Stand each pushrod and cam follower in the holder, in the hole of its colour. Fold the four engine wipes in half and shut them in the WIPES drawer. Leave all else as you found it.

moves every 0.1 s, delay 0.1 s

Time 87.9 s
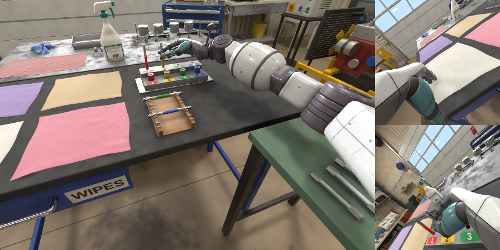C541 R475568440409524466465501594004t522544653i531568654m505570654e594566337 L332587285500600500530500405119t521513652i530370654m506370654e356595167 E483541

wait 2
Rt502520493i498486495
Rt501510497i499493498m501496498
Rt501500500i501500500m500499500
Rt500499500i501500500m500501500
Ri500501500
Rt500500499m500501500
Rt500500499i500501500m500502500
Rt500496500i500505499m500506500
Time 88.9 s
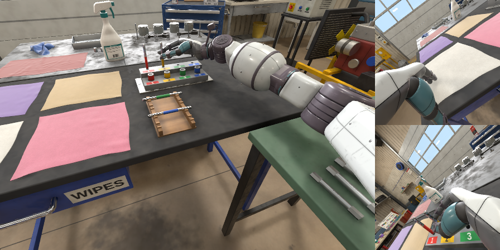C541 R475569440409524466465501594008t522542653i531570655m505571655e594566337 L332587285500600500530500405119t521513652i530370654m506370654e356595167 E483541

Rt499491500i500514500m500509500
Rt499490501i499513500m500510500
Rt499494500i499508500
Rt500498500
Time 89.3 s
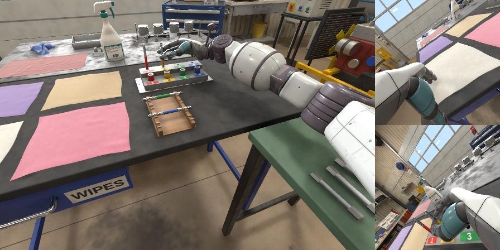C541 R475569440409524466465501594028t521534653i530582655m505581655e594566337 L332587285500600500530500405119t521513652i530370654m506370654e356595167 E483541

hold
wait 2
R504497501
R510493502
R519487504
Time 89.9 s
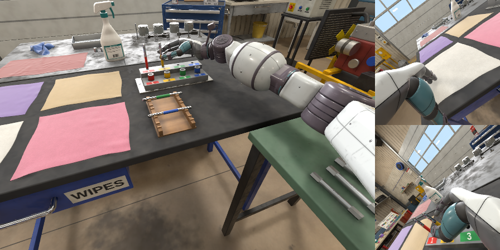C541 R476568440409524466465501594029t521533653i530582654m505583655e595565337 L332587285500600500530500405119t521513652i530370654m506370654e356595167 E483541

R525483504
R524483497502500495500
R516486486504499490500
R509488477505499486500e529471493
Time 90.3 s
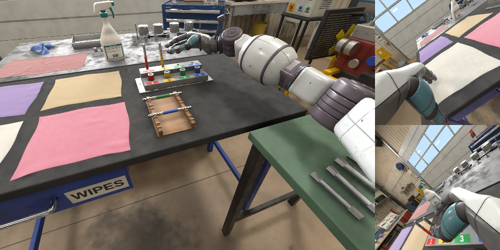C541 R485562441410527466465501594030t521533653i530582654m505583655e600562336 L332587285500600500530500405119t521513652i530370654m506370654e356595167 E483541

R505492473506500484500e530467492
R504493472506500484500e527467491
R504494472506499484500e523467491
R504494472506499483500
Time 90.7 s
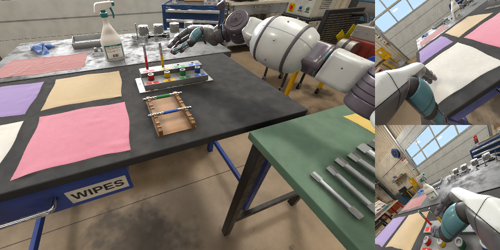C541 R488559430418549470465500594030t521533653i530582654m505583655e613549333 L332587285500600500530500405119t521513652i530370654m506370654e356595168 E483541

R502495472506499483500
R498497474506499483500
R494501476506500483500
R490504478506500483500
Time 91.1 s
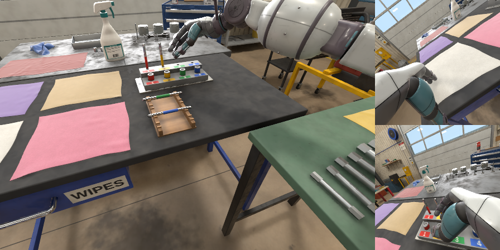C541 R490558418433570475465500594030t521533653i530582654m505583655e619536329 L332586285500600500530500405119t521513652i530370654m506370654e355595168 E483541

R488507479506499483500e493475502
R487508479506499483500
R486507479506500483500
R487508479505500483500
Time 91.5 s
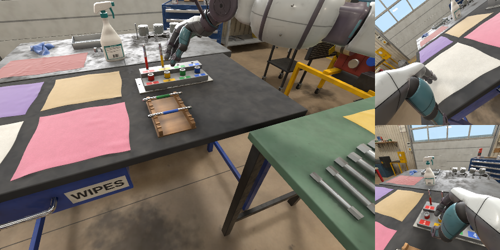C541 R486562409452586482465500594030t521533653i530582654m505583655e618526330 L332587285500600500530500405119t521513652i530370654m506370654e356595167 E483541

R486508479505499483500
R487509480506499483500e480479506
R486509479506500483500e476478507
R486508479506500483500e475480507
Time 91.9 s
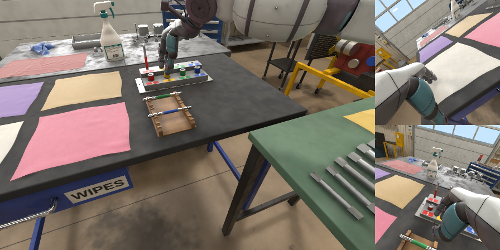C541 R481566400475596490465500594030t521533653i530582654m505583655e610517332 L332586285500600500530500405119t521513652i530370654m506370654e355595167 E483541

R486508479506500483500e473480507
R487510479506500483500
R486510479505500483500
R487511481505500485500
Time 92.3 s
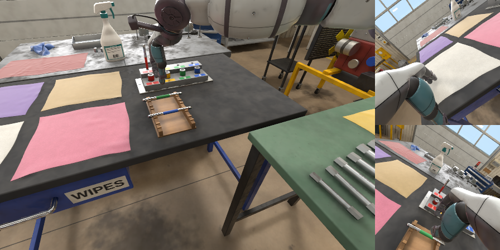C541 R477570392500600500465500594030t521533653i530582654m505583655e599510335 L332587285500600500530500405119t521513652i530370654m506370654e356596168 E483541

R489512484505499487500
R494520490503499491500e480495504
R497525495
R500524499
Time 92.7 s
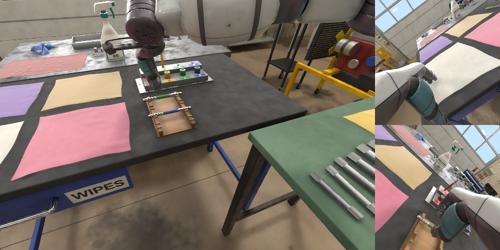C541 R474576386518598507465500594030t521533653i530582654m505583655e587505337 L332587285500600500530500405119t521513652i530370654m506370654e356595168 E483541

R500520500
R500514500
R499508500
hold
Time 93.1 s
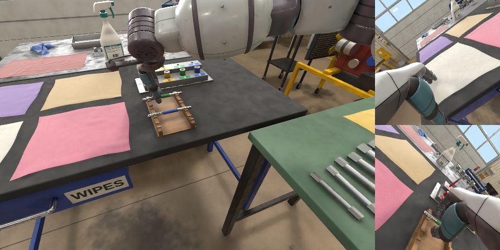C541 R473585385519598507465500594030t521533653i530582654m505583655e586509339 L332586285500600500530500405119t521513652i530370654m506370654e356595167 E483541

hold
hold
Rt500504500i500497500m500496500
Rt500506500i500495500m500495500
Rm500495500
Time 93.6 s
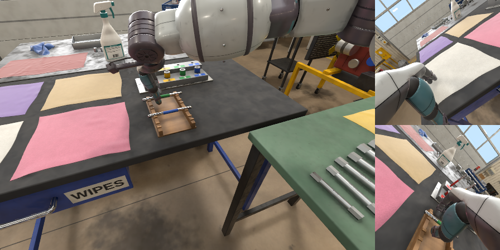C541 R473586385519598507464500593029t521533653i530582654m505582655e586510339 L332587285500600500530500405119t521513652i530370654m506370654e356595167 E483541

Rt500504500i500495500m500495500
Rt500504500i500495500m500495500
Rt500504500i500495500m500495500
Rt500504500i500495500m500495500
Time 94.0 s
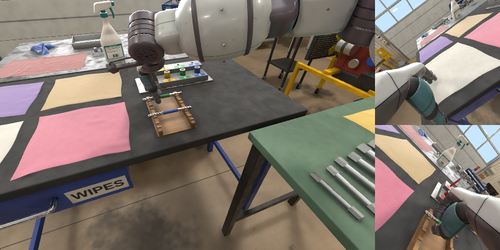C541 R473586385519598507464500593016t522539653i530576655m505576655e586510339 L332587285500600500530500405119t521513652i530370654m506370654e356595167 E483541

Rt500504500i500495500m500495500
Rt500504500i500495500m500494500
Rt500504500i500499500m501500500
Rt500504499i500497499m501497499
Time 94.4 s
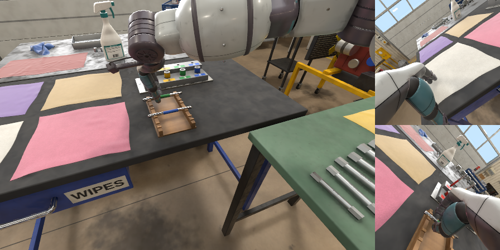C541 R473585385519598507464500593007t522543654i530571655m505571656e586510339 L332587285500600500530500405119t521513652i530370654m506370654e356595167 E483541

R501501499t501512496i499492497m501495497
Rt502519493i499486495m500492496
Rt502519492i499485494m500491495
Rt502519493i500485494m500490496
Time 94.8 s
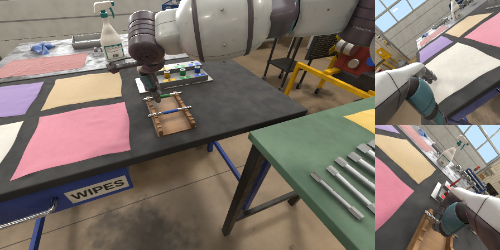C541 R473586385519598507464500593005t522546653i530570655m506571655e586510339 L332587285500600500530500405119t521513652i530370654m506370654e356595167 E483541

hold
hold
hold
hold
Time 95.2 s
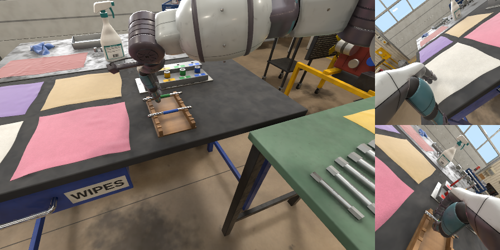C541 R473586385519598507464500593004t522546653i530569655m505571655e586510339 L332587285500600500530500405119t521513652i530370654m506370654e356595167 E483541

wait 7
R500495499
R500488499
R501478500e502487496
R502472503499501502500e504486495
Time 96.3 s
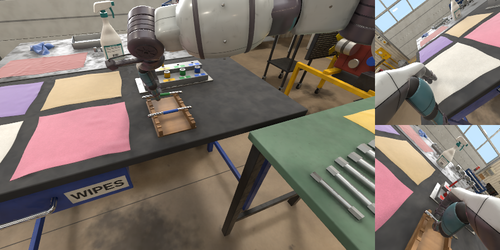C541 R474582385519598507464500593004t522545653i530569654m505570655e587509338 L332587285500600500530500405119t521513652i530370654m506370654e356595167 E483541

R505472508497501506500
R510478514496500511500
R513483518495500514500
R514485519494500516500
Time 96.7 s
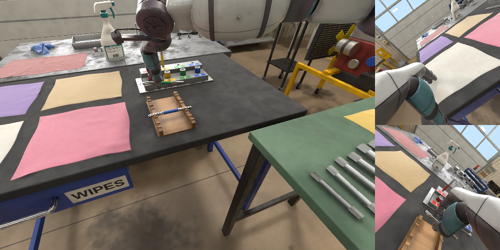C541 R476572389507600503465500594004t522545653i530569654m505570655e593507336 L332587285500600500530500405119t521513652i530370654m506370654e356595167 E483541

R513485519494500516500e530513492
R513485519495500516500e529512491
R513485519495500516500e526514492
R514487519494500516500e523517493
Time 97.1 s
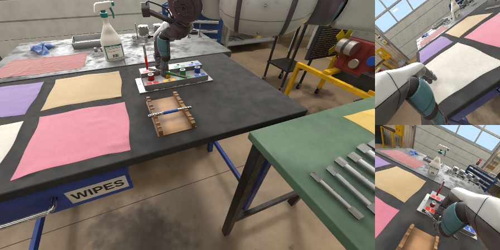C541 R481565398481598493465500594004t522545653i530569654m505570655e608514332 L332587285500600500530500405119t521513652i530370654m506370654e356596168 E483541

R514486519494501516500e521516493
R514487519494501516500e520517493
R513486518495500516500e516515494
R513488518495500515500e515515494
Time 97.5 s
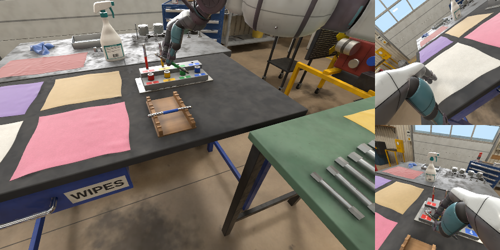C541 R485559405462591485465501594004t522545653i530569654m505570655e615519330 L332586285500600500530500405119t521513652i530370654m506370654e356595167 E483541

R513488519494500516500e510516497
R511489521494500516500
R510492524494501516500
R507496526494501516500
